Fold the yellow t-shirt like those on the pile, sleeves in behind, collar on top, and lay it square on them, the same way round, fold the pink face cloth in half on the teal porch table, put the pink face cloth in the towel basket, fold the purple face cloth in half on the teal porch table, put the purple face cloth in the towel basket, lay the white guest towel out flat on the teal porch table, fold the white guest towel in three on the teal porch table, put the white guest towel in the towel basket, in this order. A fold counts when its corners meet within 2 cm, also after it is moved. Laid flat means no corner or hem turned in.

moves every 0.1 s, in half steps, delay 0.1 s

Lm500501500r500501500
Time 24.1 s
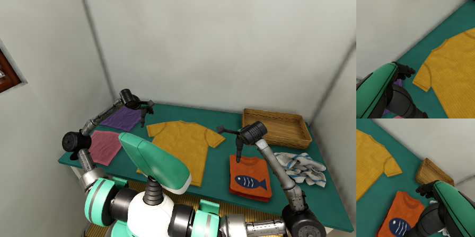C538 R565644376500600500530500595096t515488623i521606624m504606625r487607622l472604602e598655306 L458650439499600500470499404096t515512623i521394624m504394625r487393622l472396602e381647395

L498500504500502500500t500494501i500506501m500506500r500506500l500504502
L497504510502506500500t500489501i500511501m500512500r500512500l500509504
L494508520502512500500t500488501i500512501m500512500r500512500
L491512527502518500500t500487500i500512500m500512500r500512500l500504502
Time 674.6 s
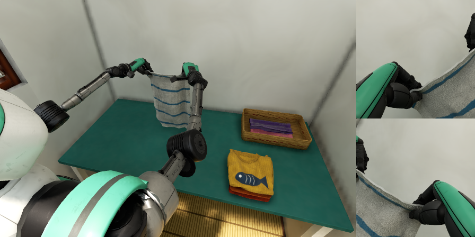C538 R510603471479571567500431573000t513540626i519554626m504552627r487547622l473549610e507597339 L464603486551572546457568441000t515460625i525451625m503451626r488453622l473451610e385595379

R503516512506500499500 L503518510504498496500
R501512506 L501514506504500498500
R500506502
L500502500
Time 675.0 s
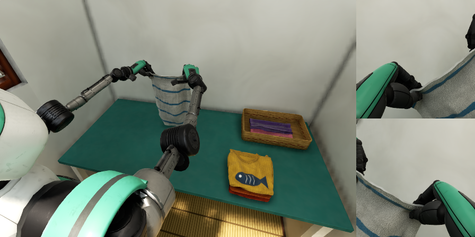C538 R510606473479570569500430571000t513540626i519554626m504552627r487547622l473549610e504594341 L465606488552570548458570443000t515460625i525451625m503451626r488453622l473451610e389595378

hold
hold
R498502498 L500502498
R498508496 L498508496
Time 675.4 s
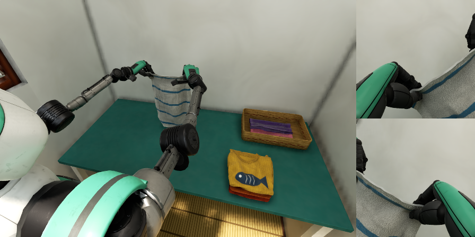C538 R510607473479570569500430571000t513540626i519554626m504552627r487547622l473549610e504595341 L465607488552570548458570443000t515460625i525451625m503451626r488453622l473451610e389595378

R499516494 L497514494
R499518492502500500500 L497518492
R497522488 L497522488
R495526486 L495528484
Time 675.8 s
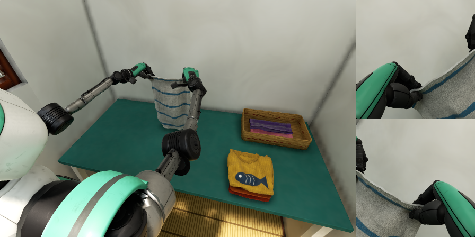C538 R510611471479569569500429571000t513540626i519554626m504552627r487547622l473549610e505600339 L464611486552570548458570443000t515460625i525451625m503451626r488453622l473451610e386599377

R493528483498500500500 L494526481
R492526481496500500500 L494524481498500500500e468520499
R490526479496500500500e524530476 L494524479496500502500
R492524477496500502500e522526476 L492524479
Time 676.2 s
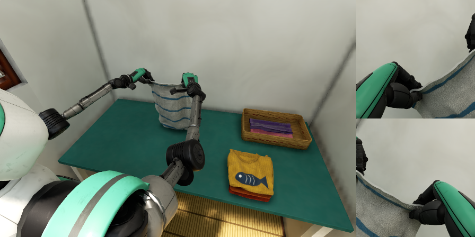C538 R508617467480571568500431572000t513540626i519554626m504552627r487547622l473549610e509608335 L463616482552571548458569442000t515460625i525451625m503451626r488453622l473451610e379605377

R494524479496500502500e516524477 L492524479498502502500
R492524479496500500500 L494522479496502502500
R492526479496500500500 L494526479496500504500
R492524481496500500500 L494524479
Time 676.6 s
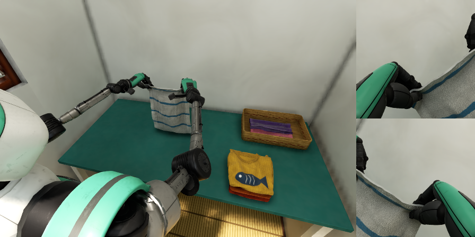C538 R507622463480572566500433574000t513540626i519554626m504552627r487547622l473549610e512613330 L461622478550573546456567440000t515460625i525451625m503451626r488453622l473451610e375609375

R494526479496500500500 L494526479496500502500
R494526479496500502500 L494524481496500502500
R494524481496500502500 L494524481498500502500
R494524481 L494526479498500504500
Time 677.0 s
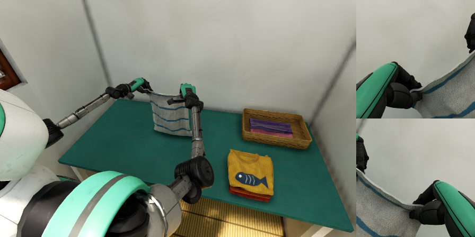C538 R506628459479574564501435576000t513540626i519554626m504552627r487547622l473549610e514617326 L460628473549575544456565439000t515460625i525451625m503451626r488453622l473451610e372614373

R492524481498498500500 L494526479
R494526479496498500500 L494524481498500502500
R494526479496500500500 L494526481496500502500
R494526481 L494526481
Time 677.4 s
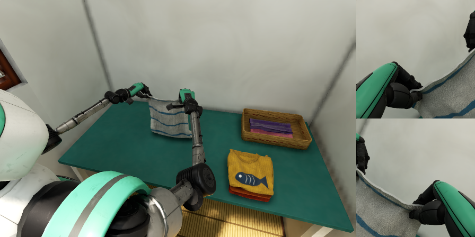C538 R504633454479576562500437577000t513540626i519554626m504552627r487547622l473549610e515621322 L459634469548577542455563437000t515460625i525451625m503451626r488453622l473451610e369619370

R493522483498500500500 L496520482498500502500
R493516485498500500500 L495518486
R495514489498500500500 L495514489
R497510492 L497510492
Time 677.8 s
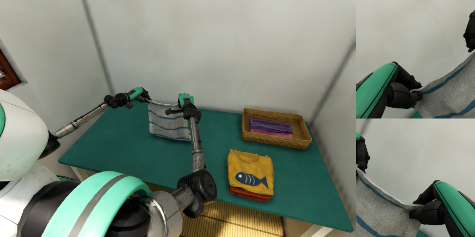C538 R503638451479576561500438578000t513540626i519554626m504552627r487547622l473549610e515624319 L458638466547578542454562436000t515460625i525451625m503451626r488453622l473451610e367622368

hold
L500502498
R500498500
hold
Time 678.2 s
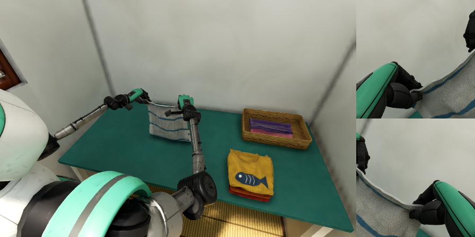C538 R503638451479577561500438578000t513540626i519554626m504552627r487547622l473549610e515625319 L458638465547578542454562437000t515460625i525451625m503451626r488453622l473451610e367622368

hold
hold
hold
hold
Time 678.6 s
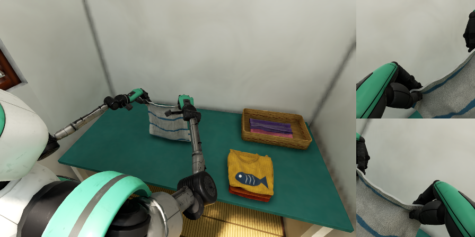C538 R503638451479577561500438578000t513540626i519554626m504552627r487547622l473549610e515625319 L458639465547578542454562436000t515460625i525451625m503451626r488453622l473451610e367622368

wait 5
R499504494498500500500 L498504496
R497510490 L497508490498500502500
R495516484 L495514484
R494520479498500500500 L494518479
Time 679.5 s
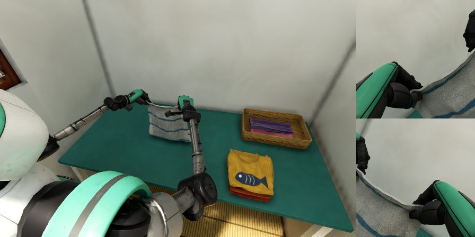C538 R503640449480577560500438579000t513540626i519554626m504552627r487547622l473549610e516626317 L457640464547578541454561436000t515460625i525451625m503451626r488453622l473451610e366624367

R492526473 L492526475498500502500
R493528471498500500500 L493528471
R493530469496500500500 L491532469498500502500
R493530469 L491532469
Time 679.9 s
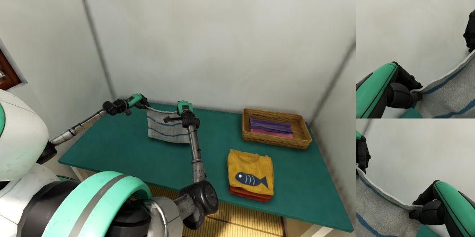C538 R501646444480578559500440580000t513540626i519554626m504551627r487547622l473549610e516630312 L456646458546579540453560435000t515460625i525451625m503451626r488453622l473451610e363629362

R491532469496498502500 L493530469498500502500
R491532469 L493532469496502502500
R491532469496500500500 L491532469
R491530469 L491532469498500502500
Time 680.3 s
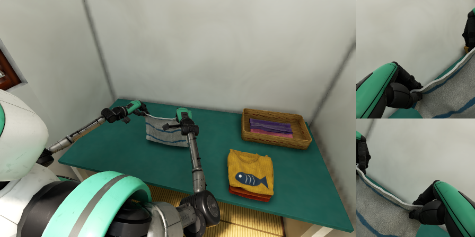C538 R500653437479579557500442581000t513540626i519554626m504551627r487547622l473549610e516634305 L454653452545580538452558434000t515460625i525451625m503451626r488453622l473451610e360633357

R491530469496500500500 L493530469498500502500
R491530469 L493530469498500502500
R491530469 L491530469498500502500
R493532469496500500500 L493530469498500502500
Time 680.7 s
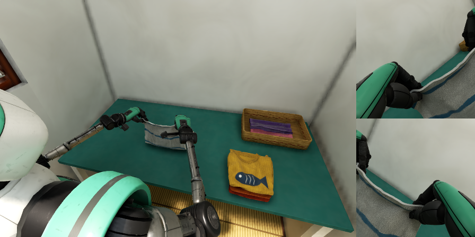C538 R498659430480581555500444583000t513540626i519554626m504551627r487547622l473549610e516638299 L452660445544582537452557433000t515460625i525451625m503451626r488453622l473451610e358637352

R493532469 L493532469496500502500
R491530469496498502500 L493532469
R493530469 L491532469498500504500
R493530469498500500500 L493530469
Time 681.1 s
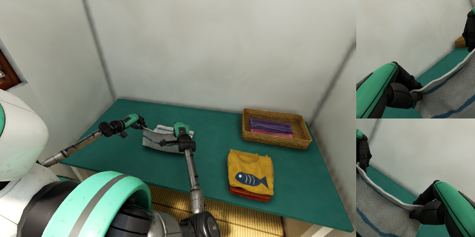C538 R496666424479582553500446584000t513540626i519554626m504552627r487547622l473549610e516640293 L450666438544583535451555432000t515460625i525451625m503451626r488453622l473451610e356641346

R491532469496500500500 L493532469498500502500
R491530469 L493532469
R493530469498500500500 L493530469498500502500
R493532469496500500500 L493530469496500502500
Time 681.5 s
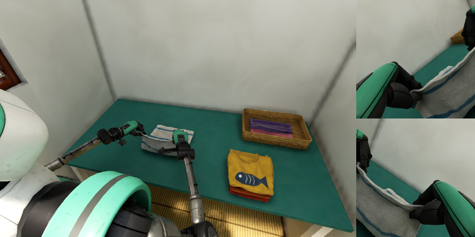C538 R494673417479583551500447585000t513540626i519554626m504552627r487547622l473549610e515642287 L449673432542584534450553432000t515460625i525451625m503451626r488453622l473451610e354644340

R491532469 L491532469496500502500
R491530469496500500500 L491532469498500502500
R491530469 L491532469498500504500
R491530469496500502500 L493530469498500504500
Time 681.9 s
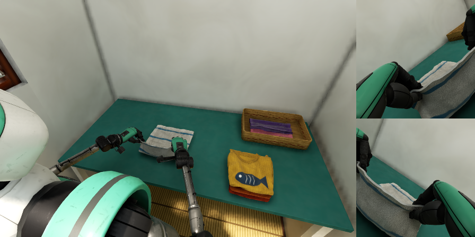C538 R493680410480585549500450586000t513540626i519554626m504552627r487547622l473549610e514644281 L447680425541585532449551430000t515460625i525451625m503451626r488453622l473451610e353646334

R491530469494500501500 L493530469496500504500
R493530469494500499500 L491530469494500503500
R491530469492500499500 L491530469494500503500
R491530471492500499500 L491532469493500505500
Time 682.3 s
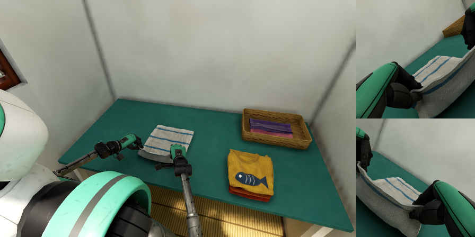C538 R491687403479586546500453588000t513540626i519554626m504552627r487547622l473549610e512645276 L445687418539587529448547429000t515460625i525451625m503451626r488453622l473451610e352647329

R491530471492500501500 L493532469493500505500
R491530469490500501500 L493530471493500505500
R491528469490500499500 L491528469491500505500
R489528469488500499500 L491528469489500507500
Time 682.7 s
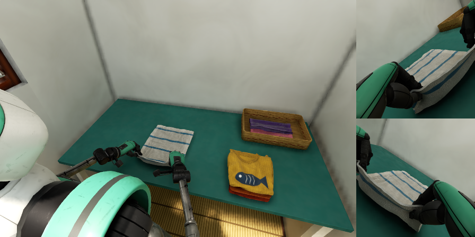C538 R489694396479589540500459591000t513540626i519554626m504552627r487547622l473549610e511646272 L443694412535590525446541426000t515460625i525451625m503451626r488453622l473451610e351648325

R490526473486500501500 L491526471489500509500
R490522475486500501500 L492522475489500509500
R492520477484500501500 L494520477487500509500
R494518479484500501500 L494518479487500509500
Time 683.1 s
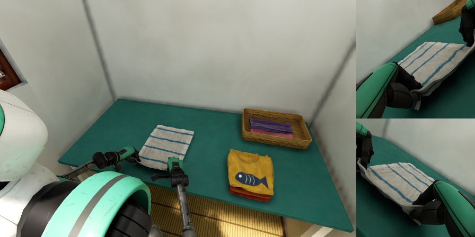C538 R487699390479593531500468595000t513540626i519554626m504552627r487547622l473549610e509646270 L441699405530594518444532423000t515460625i525451625m503451626r488453622l473451610e350648324

R495512486486500499500 L495512484489500509500
R495508489488500499500 L495508488489500507500
R497504494492500499500 L499504494491500505500
R498502496494500501500 L498502498496500504500
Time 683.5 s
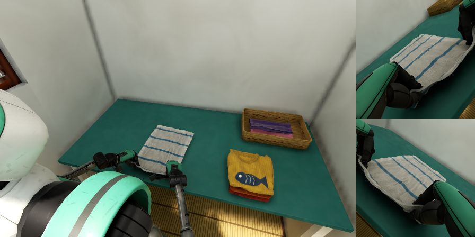C538 R486702387480596522500478598000t513540626i519554626m504552627r487547622l473549610e509647270 L440702401524597509443522421000t515460625i525451625m503451626r488453622l473451610e350648324

L500500498498500502500
hold
hold
hold
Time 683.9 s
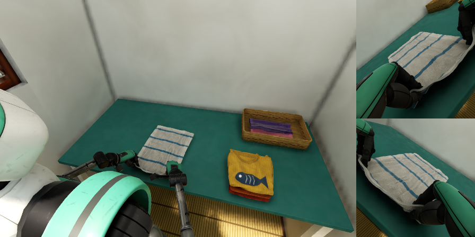C538 R486702386479596520500480598000t513540626i519554626m504552627r487547622l473549610e509647271 L440702401523597508442521421000t515460625i525451625m503451626r488453622l473451610e350648325

R500498498498500498500t504525490i501484494m500492496r500501500l499502500 L498500500500500502500t503478491i495512495m501507496r500499500l499499500
R498500496496500496500t503517494i501489496m500495497r500503500l499503500 L496500498498500504500t502486495i495508497m501504497r500498500l500498500
R499500494494500495500t502501498i502501499m500504498r500510501l499507500 L496500496497500506500t501500499i496497500m501494499r500492500l499490501
R499500494494500495500t501502498i501499499m501500498r500505500l500505500 L498500496497500506500t501499500i497498500m501497499r500495500l500495500
R501500494494500495500t501496499i501504499m501505499r500508500l500508500 L498500496497500506500t502504500i498492499m501493499r500492500l500491500
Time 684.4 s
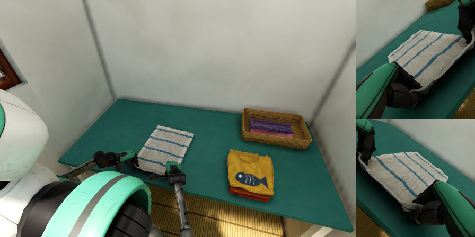C538 R486702385482597517500482598000t514540625i521555626m504554626r487553622l472553610e508647271 L439702401520598507442518421000t513461625i522449626m504447626r488448622l472445610e350648325

R499500494494500495500t501498499i500501498m500502499r500502499l501503500 L498500496497500506500t503500499i499494499m500497499r500498500l500499499
R498500496494500495500t501492499i499507498m500509500r500507500l501506500 L497500494497500506500t503506499i499489496m500492499r500493500l500494499
R498500496496500496500t500497500i499503500m500503500r500503500l500503500 L497500494497500506500t501502500i500495499m500498500r500498500l500499500e497496506
R499500494496500496500t500493501i500507501m500507501r500507500l500507500 L496500496497500506500t500507501i500494501m500494501r500493500l500493500
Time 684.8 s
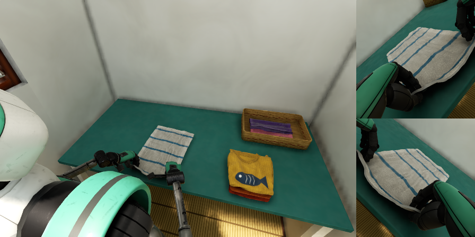C538 R486703384485598513500486599010t515535624i521559624m504560625r487559622l473560610e507647271 L439703399516599505441514420009t516465624i520440624m504441624r488442622l472440609e350648325

R499500494494500495500i500504501l500506500 L498500496i501497502m500495501r500494500l500494500
R499500494494500495500t500491500i500508500m500509500r500510500l500510500 L496500496498500504500t499510500i501492501m500490500r500490500l500489500
R500498496494500495500t500498500i500501500m500501500r500502500l500502500 L496500496497500506500t500502500i500499500m500499500r500498500l500498500
R501500494494500495500t500495500i500505500m500505500r500505500l500505500 L496500496497500506500t500505500i500495500m500496500r500495500l500495500
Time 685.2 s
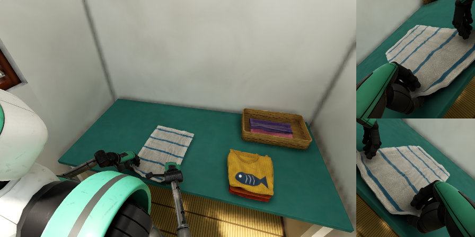C538 R486703383488599510499490599024t515527625i521566625m504567625r487567622l472569610e507647271 L438703398513599503441510420024t515472625i521433625m504433625r487433622l472431609e350648326

R500500496496500496500t500498500i500502500m500501500r500501500l500502500 L499500494497500506500t500502500i500499500m500499500r500498500l501499500
R499500494496500496500t500493500i500508500m500507500r500508500l500508500 L498498496497500506500t500508500i500493500m500492500r500492500l501493500
R499498494494500495500t500498500i500501500m500501500r500501500l500502500 L498498496497498506500t500501500i500499500m500499500r500499500l500499500
R498498496494500495500t500494500i500505500m500506500r500506500l500505499 L498498496499498506500t500505500i500495500m500495500r500495500l500495500
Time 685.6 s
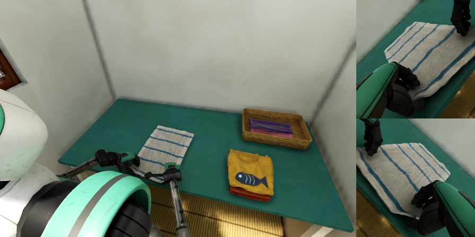C538 R486703381492600506499494600034t515522625i521572625m504571625r487572622l472574610e506647271 L437703397508600501441506420034t515478625i521429625m504429625r487428622l473426609e351648326

R498498496494500495500t500498500i500501500m500502500r500501500l500501499 L496500496499500506500t500501500i500499500m500499500r500499500l500499500
R499500494494500495500t500493500i500507500m500507500r500507500l500507500 L498500496498500504500t500507500i500493500m500493500r500493500l500493500
R499498494496502496500t500498500i500502500m500501500r500501500l500502500 L498498496497500506500t500502500i500499500m500499500r500499500l500499500
R498498496496502496500t500494500i500506500m500506500r500506500l500506500 L499498494497500506500t500506500i500494500m500494500r500494500l500494500
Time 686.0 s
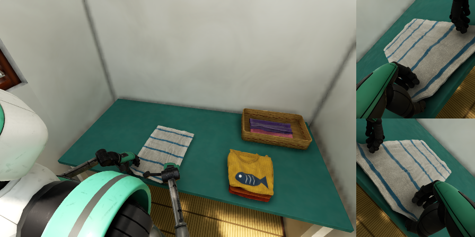C538 R486702380495600503499497600043t515518625i521576625m504576626r487576622l472579609e506648272 L437703396505600500441503419041t515481625i521425625m504425625r487424622l472422610e352648326

R498498496494500495500t500499500i500501500m500501500r500501500l500501500 L496498496497500506500t500501500i500499500m500499500r500499500l500499500
R498498496494500495500t500493500i500506500m500507500r500507500l501504500 L496498496498500504500t500507500i500494500m500493500r500494500l500494500
R499498494494500495500t500498500i500501500m500501500r500502500l500501500 L498498496498500504500t500502500i500499500m500499500r500499500l500499500
R501498494494500495500t500493500i500506500m500506500r500506500l500506500 L498500496497500506500t500506500i500494500m500494500r500494500l500495500
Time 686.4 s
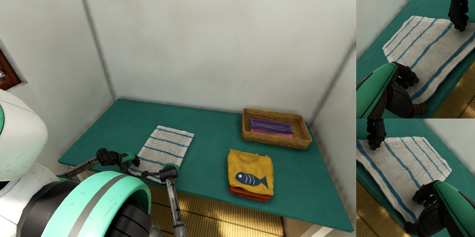C538 R486702379498600499500501600052t515513625i521580625m504581626r487581622l473582609e505648272 L436702395501600499441499419050t515486625i521421625m504420626r487420622l472418610e352648327

R500498496496500496500t500491500i500510500m500509500r500509500l500507500 L498498496497500506500t500510500i500490500m500490500r500490500l501493499
Li500490500
hold
Rl500503499 Ll500498500
